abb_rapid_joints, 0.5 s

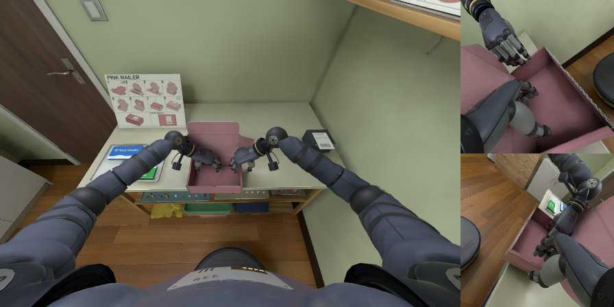R joints 43 31 -55 96 75 -69 -42, 480 -53 874, 0 0 -100, 3 100 0, 34, tips 15 25 124, 21 69 125, 3 79 130, -12 69 121, -28 72 109. L joints 42 33 -55 84 81 -66 -56, 514 106 826, 0 0 -100, -4 100 0, 74, tips 15 -3 126, 21 -91 126, 4 -92 125, -13 -91 121, -28 -91 108. Torso joints 744. Base. Head 0 52. Camera 128 0 1448, 61 0 -79, 0 -100 0
T_ROB_R: MoveAbsJ [42.9,31.2,-55.1,95.7,75.5,-69.2,-41.6], vmax, fine, tool0;
T_ROB_R: g_MoveTo 34.2;
T_ROB_R: Set_thumb [15.2,24.6,124.0];
T_ROB_R: Set_index [21.0,68.8,125.3];
T_ROB_R: Set_middle [3.2,78.7,130.1];
T_ROB_R: Set_ring [-12.4,69.2,121.4];
T_ROB_R: Set_little [-27.7,71.7,109.3];
T_ROB_L: MoveAbsJ [42.3,33.1,-55.4,83.6,81.1,-65.7,-56.0], vmax, fine, tool0;
T_ROB_L: g_MoveTo 74.1;
T_ROB_L: Set_thumb [15.0,-2.5,125.6];
T_ROB_L: Set_index [21.0,-90.7,125.6];
T_ROB_L: Set_middle [4.2,-92.5,125.2];
T_ROB_L: Set_ring [-12.8,-91.1,121.3];
T_ROB_L: Set_little [-27.8,-91.4,108.2];
Set_torso [743.7];
Set_base [0.0,0.0,0.0];
Set_head [-0.1,52.0];

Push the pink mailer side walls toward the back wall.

T_ROB_R: MoveAbsJ [42.7,31.0,-55.5,96.6,74.7,-69.2,-40.4], vmax, fine, tool0;
T_ROB_R: g_MoveTo 29.9;
T_ROB_R: Set_thumb [15.1,24.6,124.0];
T_ROB_R: Set_index [20.9,68.6,125.5];
T_ROB_R: Set_middle [4.1,69.9,124.9];
T_ROB_R: Set_ring [-12.4,69.9,121.4];
T_ROB_R: Set_little [-27.9,71.2,109.3];
T_ROB_L: MoveAbsJ [44.9,38.1,-54.0,91.4,83.8,-69.6,-51.1], vmax, fine, tool0;
T_ROB_L: g_MoveTo 37.2;
T_ROB_L: Set_thumb [15.0,-19.5,124.4];
T_ROB_L: Set_index [21.0,-69.4,125.4];
T_ROB_L: Set_middle [4.2,-69.1,125.3];
T_ROB_L: Set_ring [-12.8,-74.0,121.4];
T_ROB_L: Set_little [-27.7,-73.8,109.1];
Set_torso [745.6];
Set_base [-0.2,0.0,0.0];
Set_head [-0.2,51.9];
